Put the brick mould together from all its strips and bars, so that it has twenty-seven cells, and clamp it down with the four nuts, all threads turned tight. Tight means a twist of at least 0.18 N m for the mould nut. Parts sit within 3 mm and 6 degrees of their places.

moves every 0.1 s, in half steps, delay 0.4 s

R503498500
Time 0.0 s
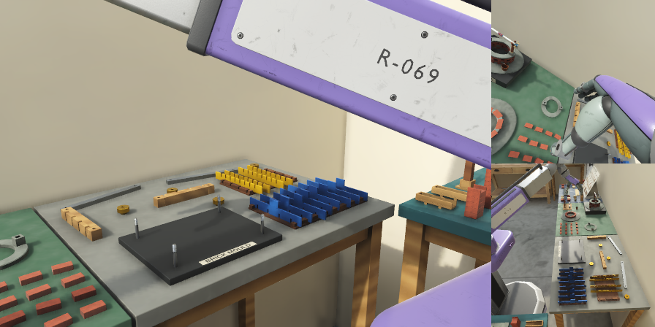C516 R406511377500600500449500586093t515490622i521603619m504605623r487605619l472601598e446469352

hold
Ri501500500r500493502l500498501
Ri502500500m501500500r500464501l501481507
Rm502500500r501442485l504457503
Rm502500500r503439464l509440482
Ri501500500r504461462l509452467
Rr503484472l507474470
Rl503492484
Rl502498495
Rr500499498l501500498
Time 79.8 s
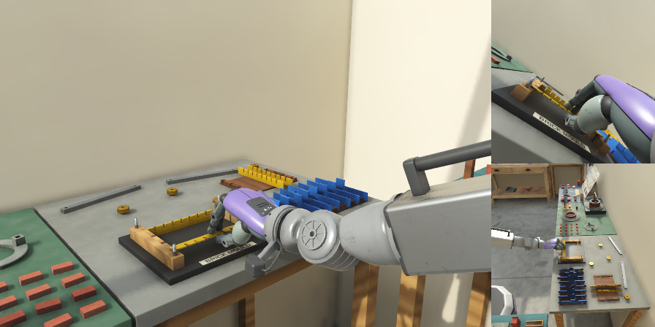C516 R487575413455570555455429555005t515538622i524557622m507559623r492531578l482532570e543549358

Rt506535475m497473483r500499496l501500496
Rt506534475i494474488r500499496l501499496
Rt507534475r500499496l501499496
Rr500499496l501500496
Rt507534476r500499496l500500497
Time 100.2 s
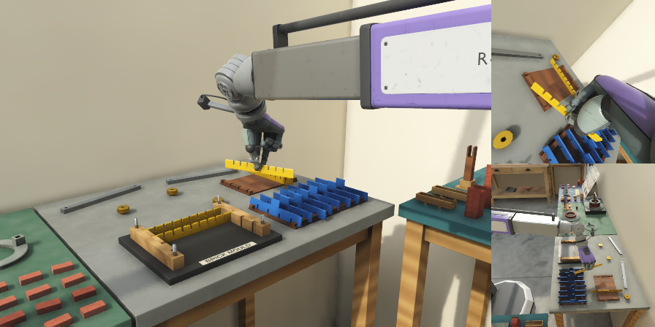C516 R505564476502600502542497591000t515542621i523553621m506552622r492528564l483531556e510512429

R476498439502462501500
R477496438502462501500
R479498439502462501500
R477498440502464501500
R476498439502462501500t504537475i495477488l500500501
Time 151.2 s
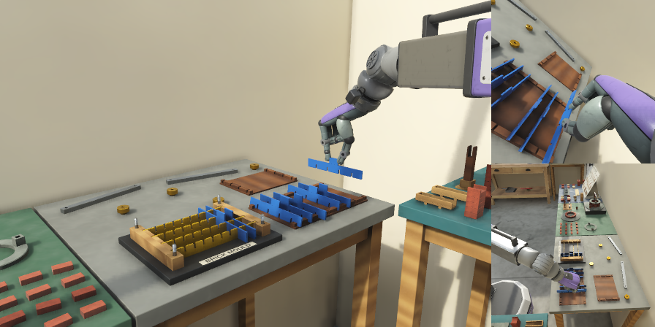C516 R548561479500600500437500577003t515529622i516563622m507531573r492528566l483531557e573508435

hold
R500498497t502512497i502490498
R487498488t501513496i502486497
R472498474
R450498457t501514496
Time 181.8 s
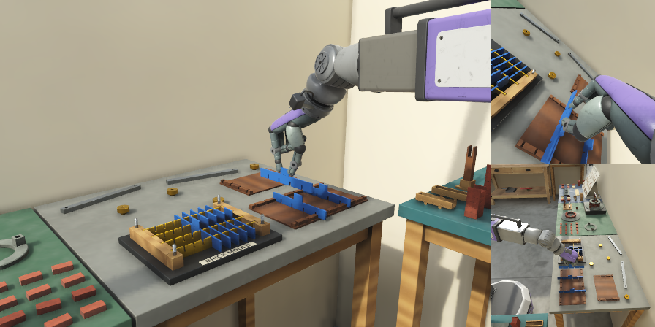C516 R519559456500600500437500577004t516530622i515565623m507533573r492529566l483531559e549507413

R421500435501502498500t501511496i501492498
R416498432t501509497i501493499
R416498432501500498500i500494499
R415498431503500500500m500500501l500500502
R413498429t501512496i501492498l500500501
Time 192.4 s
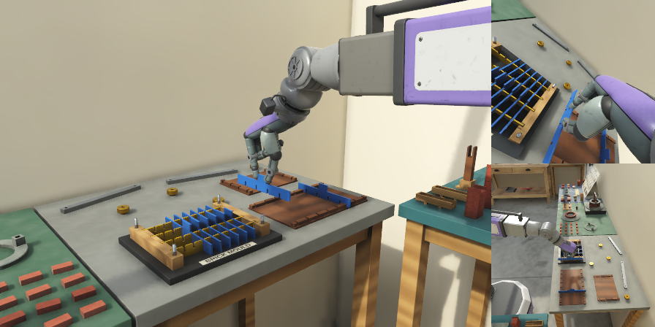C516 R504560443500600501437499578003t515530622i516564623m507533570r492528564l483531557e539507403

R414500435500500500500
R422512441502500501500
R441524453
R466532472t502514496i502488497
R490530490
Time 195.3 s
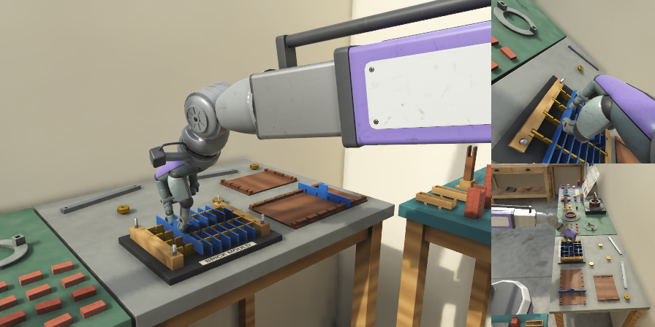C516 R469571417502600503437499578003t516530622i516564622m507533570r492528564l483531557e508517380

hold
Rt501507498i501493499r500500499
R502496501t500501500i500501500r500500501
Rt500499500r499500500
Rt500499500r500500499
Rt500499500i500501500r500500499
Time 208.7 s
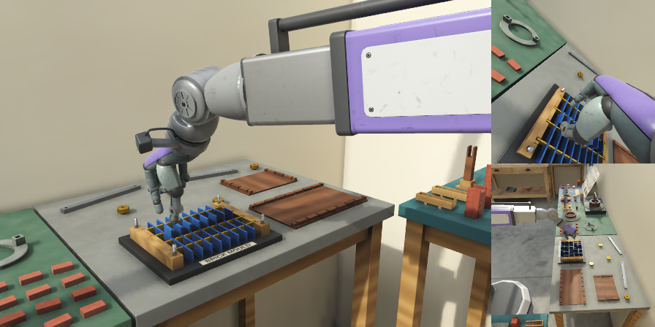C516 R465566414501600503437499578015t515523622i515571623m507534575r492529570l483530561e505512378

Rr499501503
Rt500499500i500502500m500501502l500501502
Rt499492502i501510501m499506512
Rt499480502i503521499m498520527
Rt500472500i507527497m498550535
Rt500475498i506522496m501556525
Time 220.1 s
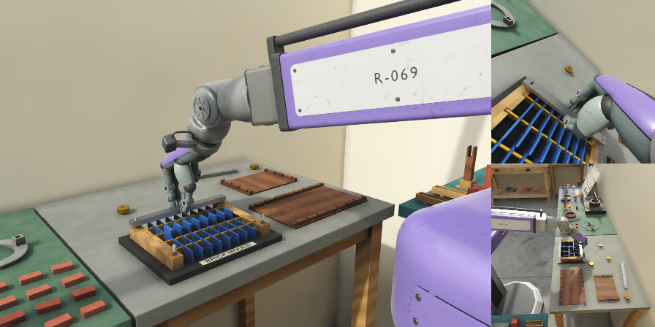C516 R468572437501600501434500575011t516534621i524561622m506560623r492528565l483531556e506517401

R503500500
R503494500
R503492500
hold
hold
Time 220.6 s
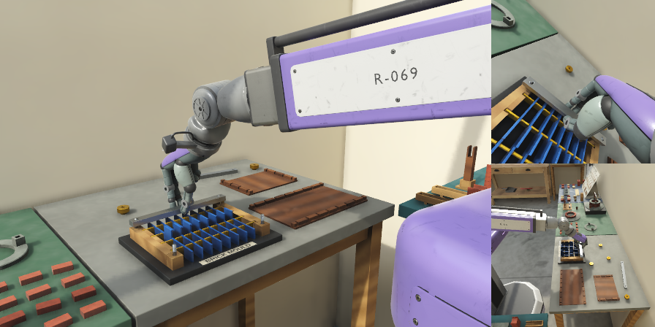C516 R468572437501600501434500575011t515534621i524560622m506560622r492529564l483531556e506517401

hold
R502498501
R503498502
R502500504
R502500501
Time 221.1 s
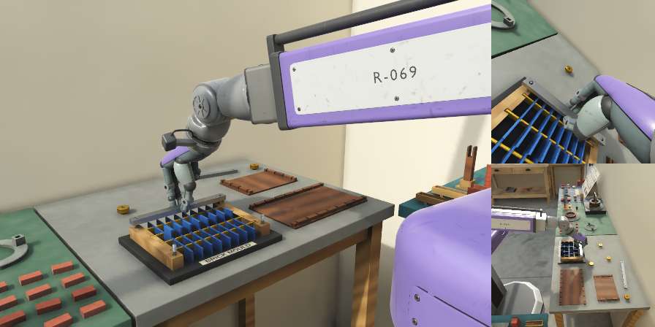C516 R468571437501600501434500575011t515534621i524560622m506560622r492529564l483531556e506516401

hold
R501498498
R501498498
R504500498
hold
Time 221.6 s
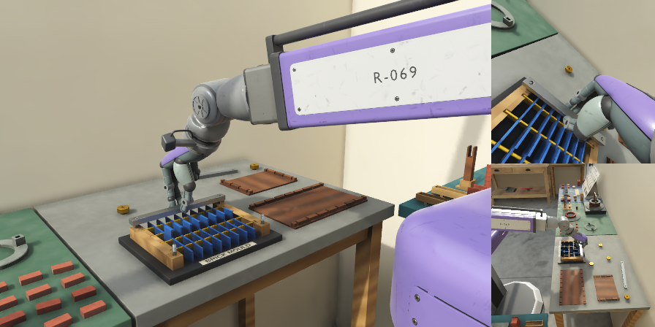C516 R468572437501600501434500575011t515534621i524560622m506560622r492529564l483531556e506517401

R504500501
hold
R502498504
R502500501
hold
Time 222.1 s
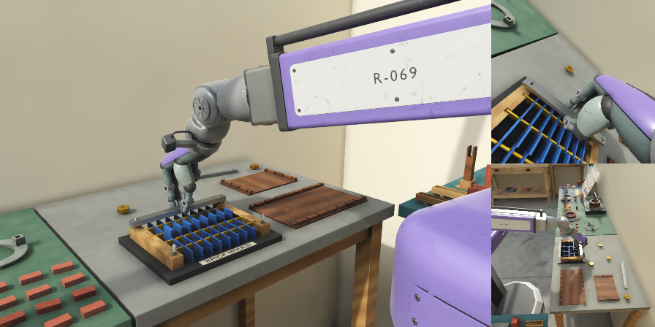C516 R468572437501600501434500575011t515534621i524560622m506560622r492529564l483531556e506517401

R503502500
R503506500
hold
hold
hold
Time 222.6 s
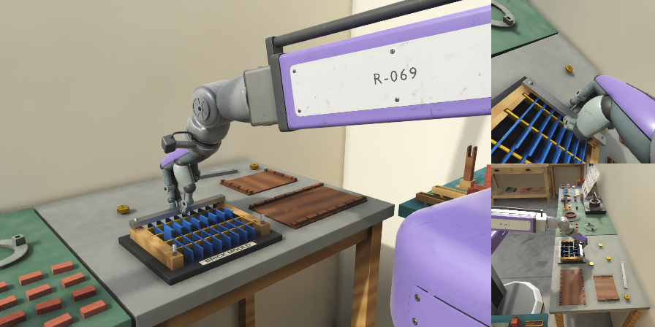C516 R468572437501600501434500575011t515534621i524560622m506560622r492529564l483531556e506517401

Rt500508497i499496499m500495498r500500499
Rt500501500i500501500m500501500r500500501l500500501
Rt500499500r499500500l500500499
Rr500500499l500500499
Rt500499500i500501500m500500499r500500499l501500500
Rt500499500m500501500l500500501
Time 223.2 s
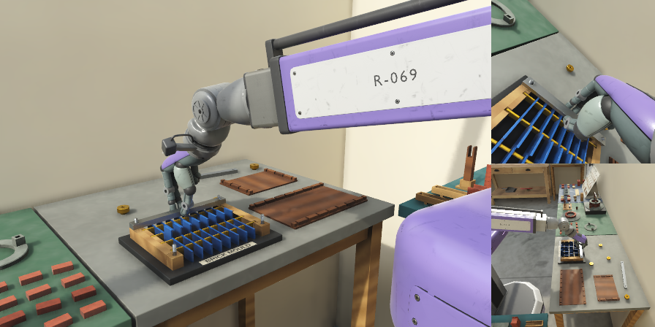C516 R468573437501600501434500575011t515534621i524560622m506560622r492529564l483531556e506518401

Rt500495500i500505500m500505500r500500501
Rm500506500r500501507l500500506
Ri500504500m500505500r500501506l500500509
R502494501l500501510
R503482502r499501503l500500504
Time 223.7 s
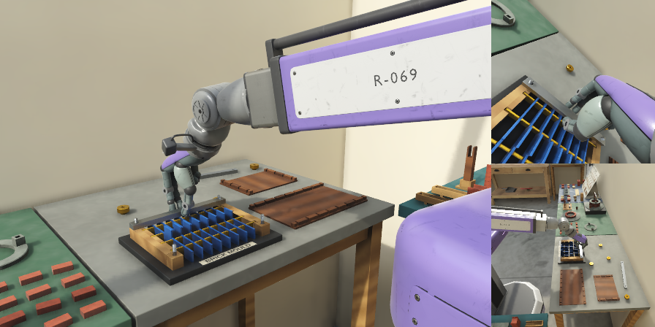C516 R468573437501600501434500575015t515532622i524562623m506562622r492529564l483531556e506518401

R503468510t500499500i500502500m500501500r499501503l500501502
R502460534498502499500r499501503l500501502
R503462562500504500500r500501503
R505478586500506500500r500501503l500501502
R505490599499508502500l500501502
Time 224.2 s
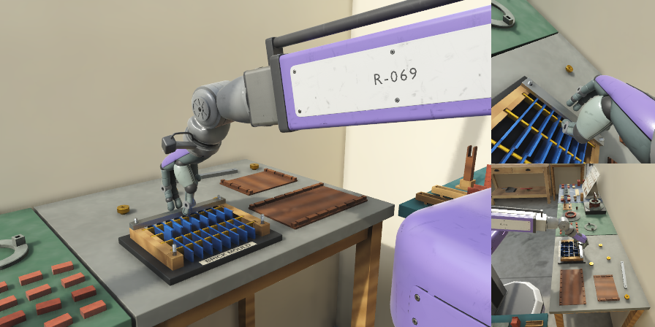C516 R468572437501600501434500575025t515527622i524568623m506568623r492530572l482531565e506517401

R505498606499508502500r500500502l500500504
R505500606502510501500
R505498606502510501500l500500501
R506498605502508501500l501500501
R505498606502508501500
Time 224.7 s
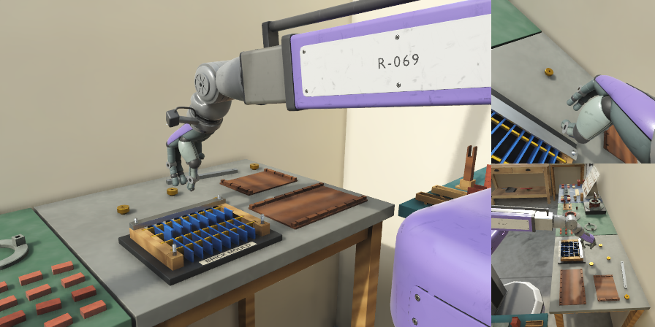C516 R468565454501600500437501578027t515526622i524569623m506569623r491531577l482533568e505511416

R505498606500508500500
R505498604500508500500
R505500604502510501500
R506500605502510501500
R506502602502508501500
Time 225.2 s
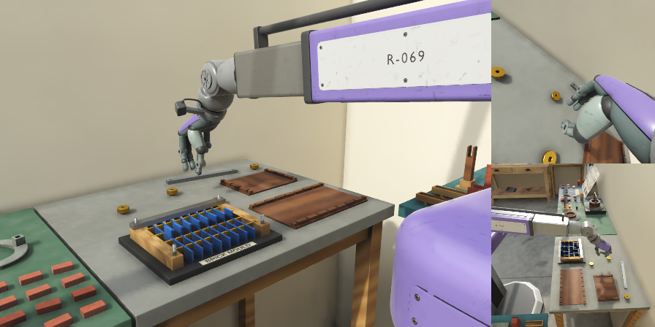C516 R469565482501600499443501582027t515526622i524569623m506569623r491531578l482532570e502512441

R505518586502506501500
R503534565502506501500
R502538537
R503528512
R503516500
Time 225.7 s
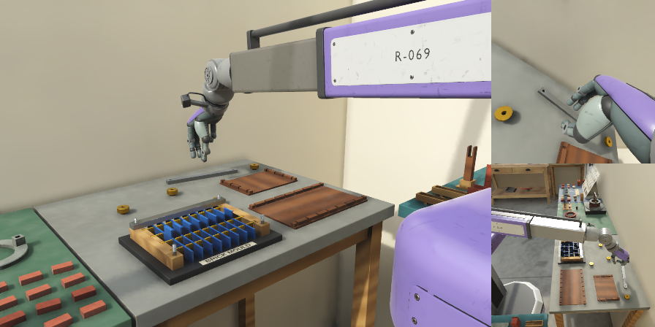C516 R470566510500600499450501586027t515526622i524569623m506569623r492531578l482532571e500513466

R501508498
hold
R501498498
hold
hold
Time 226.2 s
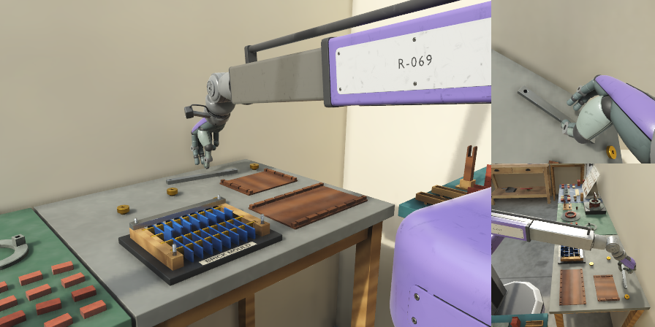C516 R470573519500600499452501588028t515526622i524569623m506569623r492531578l482532571e500520475

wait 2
R501514498t500503500i500499500m500497500
R500528500t500506500i500495500m500494500
R500534500t500509500i500492500m500494500
R501526498t500504500i500491499
R502516497t500503500i500496500m500496500
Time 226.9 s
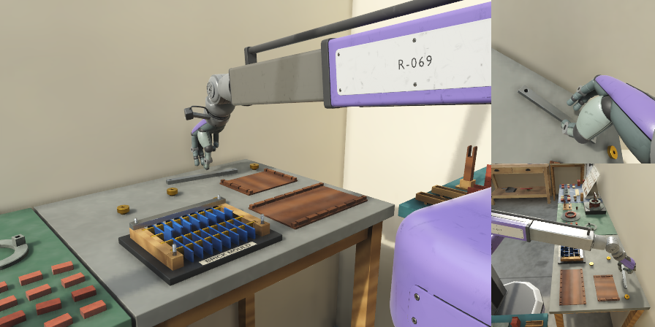C516 R470574519500600499452500588028t515526622i524569623m506569623r492531578l482532571e499520475

Rt500499500i500501500m501500500
Rt501507498i499499500m500498499r500500498l500500499
Rt502514495i499494499m500495498r500499496l501499496
Rt502517493i499492498m499492497l502499496
Rr500499496l502499496
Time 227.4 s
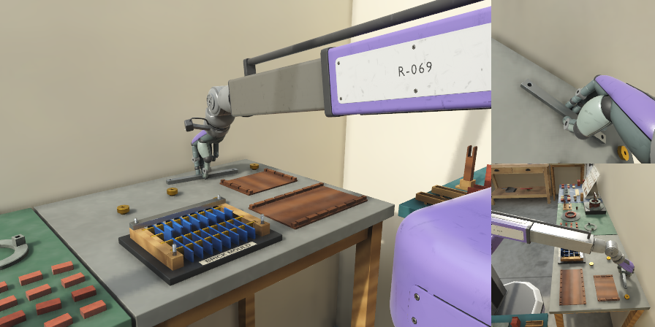C516 R470581519500600499452500588014t515533622i524562623m506562623r492531578l482532571e499526475

Rt501516494i499491498m499491497r500499496l502500496
R503494500r500499496l501499496
R503482500r500499496l501499496
R503462500t502516494m500491496r500499496l501499496
R501440498
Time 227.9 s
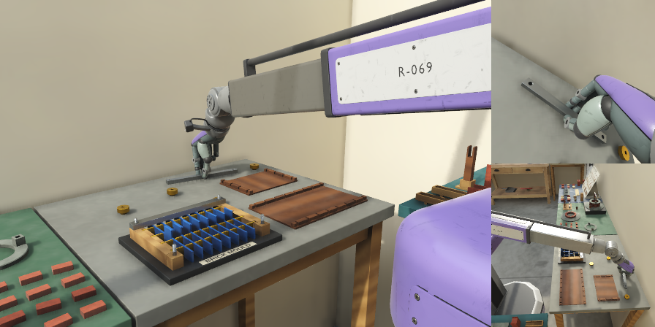C516 R470581519500600499452500588011t515536621i524562623m506562622r492530575l483531566e499527475

R501430498r500499496l500500498
R501438498
R503458500r500499496l500501499
R502476501
R503488500
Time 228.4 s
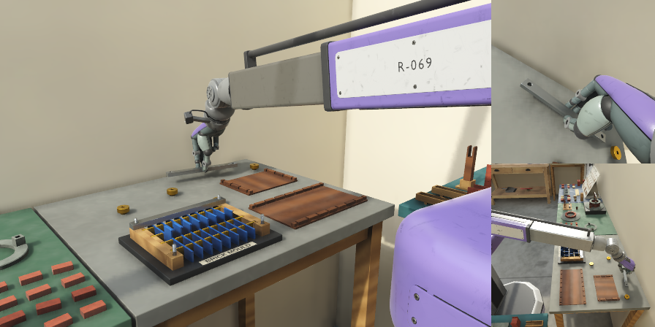C516 R470575519500600499452500588011t515535621i524561623m506561623r492529570l484530560e499521475

Rr500500497l500501499
hold
hold
B496500500
B484500500
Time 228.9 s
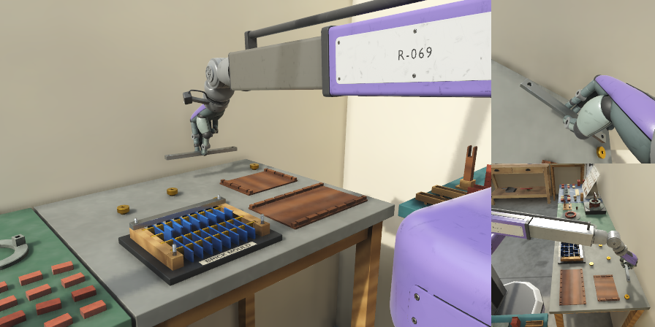C516 R470565519500600499452500588011t515535621i524561622m506561622r492528566l483530558e499512475

B468500500
B454499500
B447499500
B448499499
B455500499
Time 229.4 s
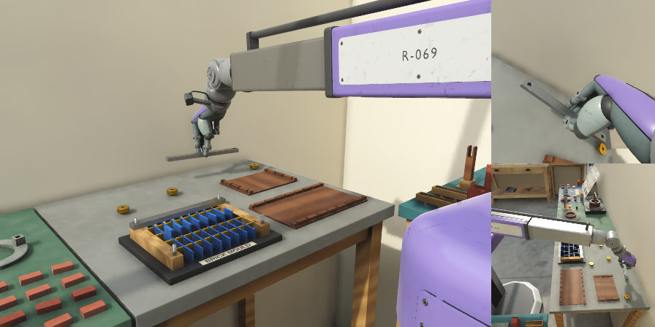C516 R471566517500600499452501588011t515535621i524561622m506561622r492528564l483531556e501512472

B468500500
B485500500
hold
hold
hold
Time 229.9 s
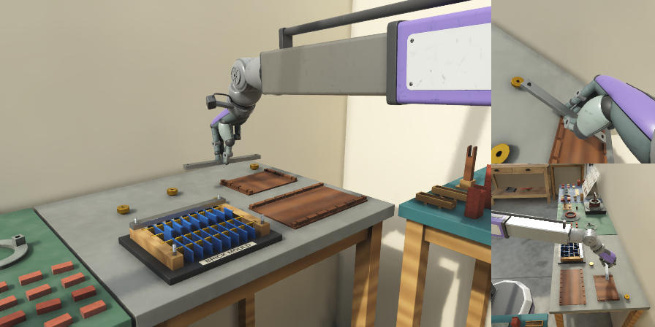C516 R486565494500600500452500588011t515535621i524561622m506561622r492528564l483531556e514512451

hold
hold
hold
hold
R503498482
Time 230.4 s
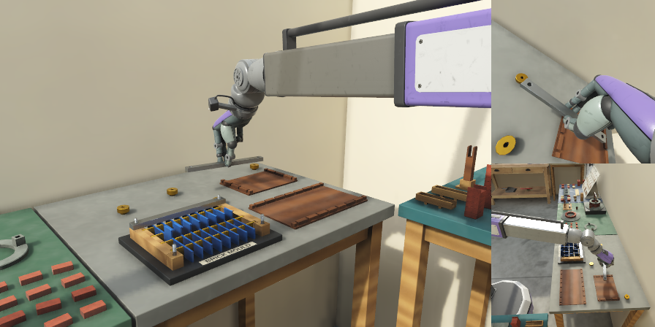C516 R487565492500600499452501588011t515535621i524561622m506561622r492528564l483531556e516512448

R503496462500498500500
R503496437500496500500
R504496415500494500500
R505498401500494500500
R505498396500494500500
R505498394498494499500
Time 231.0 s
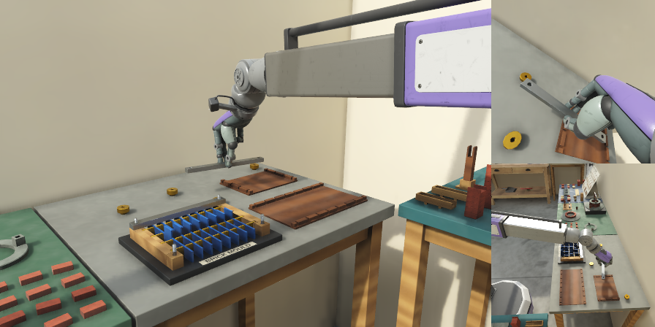C516 R487565489500600500452500588011t515535621i524561622m506561622r492528564l483531556e516512445

R505498394498492499500
R505498394500492500500
R505498394500494500500
R505496394498494499500
R504496395497492500500
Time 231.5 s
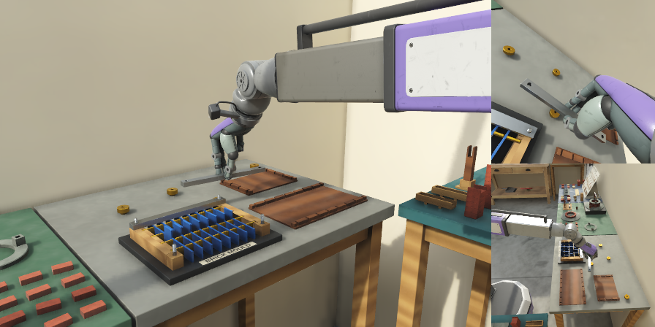C516 R487565464500600500447500585011t515535621i524561622m506561622r492528564l483531556e519512422

R505498394497492500500
R505498396500494500500
R505498401500494500500
R503500412498494499500
R503506440t503517493r500501498
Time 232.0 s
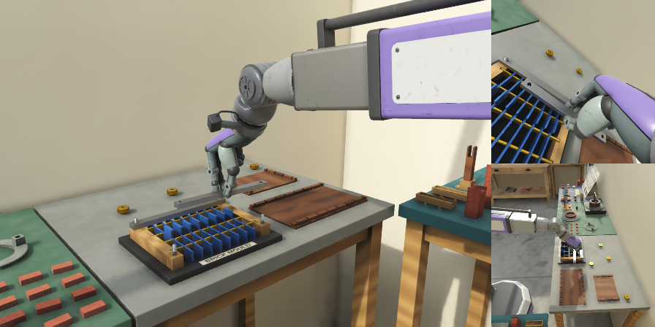C516 R488565436501600500442500581011t515535621i524561622m506561622r492528564l483531556e523512396

R504512465
R502510487499498502500
R502504494
hold
hold
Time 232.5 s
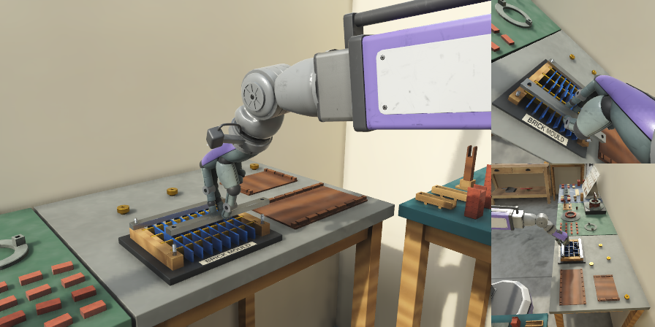C516 R489566413501600500438501578011t515535621i524561622m506561622r492528564l483531556e526512376

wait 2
R502500501502498501500
R502506501
R503510500
R503510500
R503510500
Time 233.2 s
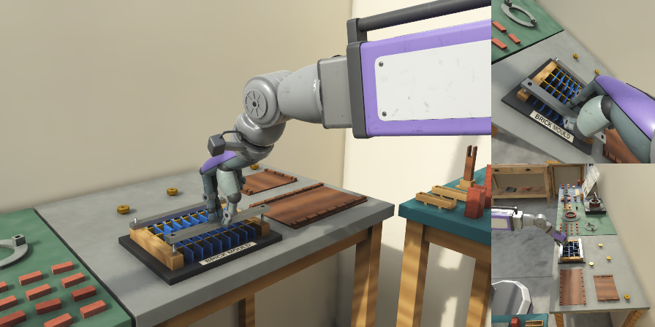C516 R489567411501600500437501578011t516535621i524561622m506561622r492529563l483531556e526513374

hold
hold
R503498500
hold
hold
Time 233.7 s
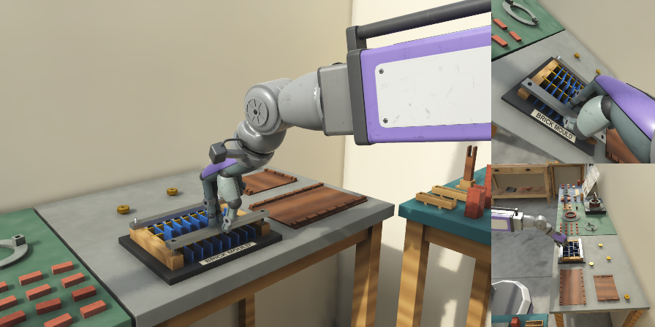C516 R489570411500600500437500577011t516535621i524561622m506561622r492529563l483531556e527515374

hold
R500500500
R500500500498500499500
R502502501
R502504501
R503506500
R503508500
R503506500
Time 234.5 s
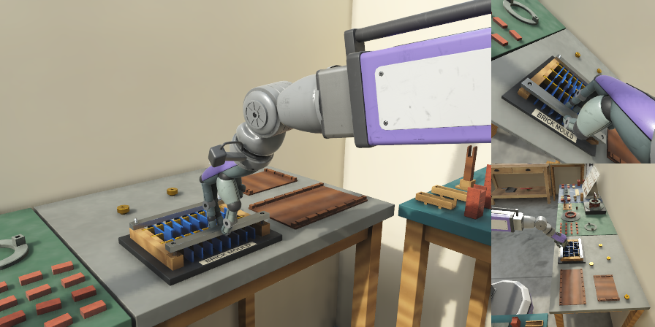C516 R488571411501600500437501577011t516535621i524561622m506561622r492529563l483531556e526516375

R503506500
hold
hold
hold
Rt502513495i499495498m500494497
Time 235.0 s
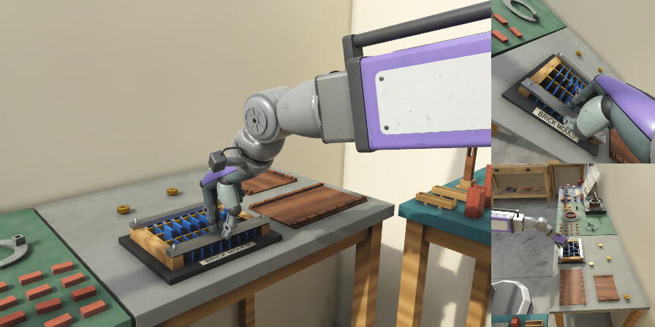C516 R489573411501600500437501577011t516535621i524561622m506561622r492529563l483531556e526517375

Rt501504499i500498500m500498499r500500499
Rt500499500i500501500m500501500r500500499
Rr499500500
Ri500501500m500501500r499500500
Rt500499500i500501500m500501500r500500499
Rt500497500i500504500m500503500r500500501l500500501
Rt500494500i500507500m500505500r500500503l500499504
Ri500505500r500501506l500500508
Rt500497500l500500505
R502494501r499502508l500501508
R502482501l500501505
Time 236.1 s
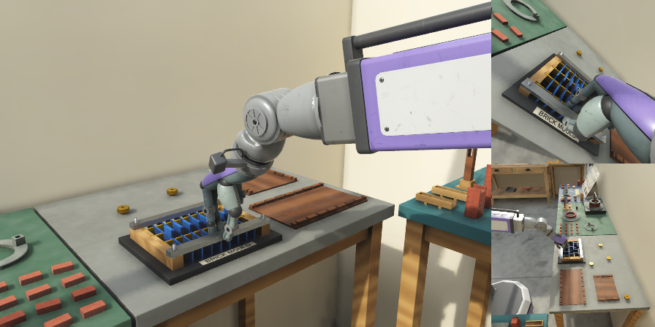C516 R489573411501600500437501577016t515532622i524563623m506563622r492528564l483531556e526518375

R501468508500498500500t500498500i500502500m500502500r499502506
R499460532500490500500t500496500i500504500m500505500l500501502
R495460559500480500500r500501502l500501502
R495476584500472500500r500500501l500501504
R492490597502466501500l500500503
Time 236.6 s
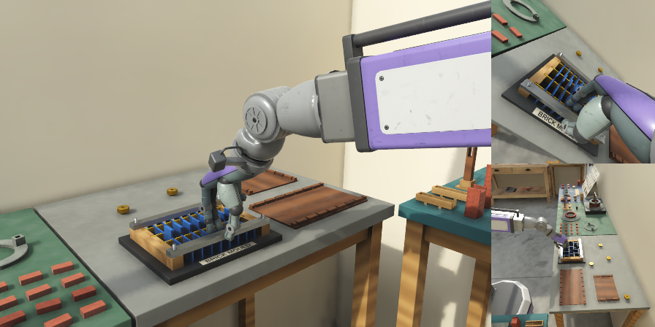C516 R488572411501600500437501577026t515527622i524568623m506568623r492530574l482531566e526517375

R493498602500464503500
R493498602500464503500
R493498602500464503500
R493498602502466501500
R494498601500466500500
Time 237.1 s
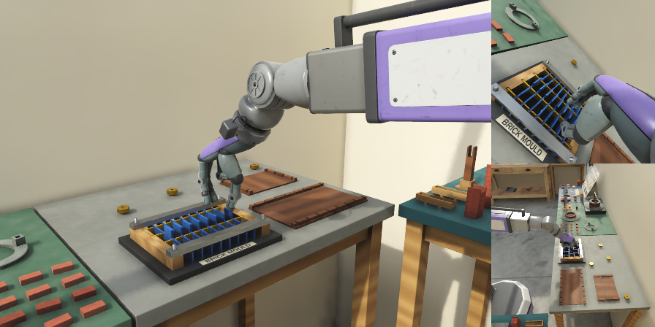C516 R487565428501600500423501564034t515523622i524572623m506573623r491531578l482532570e526512393

R493500600500466500500
R493516585500470503500
R497532568500476503500
R498536539500486500500
R501526516
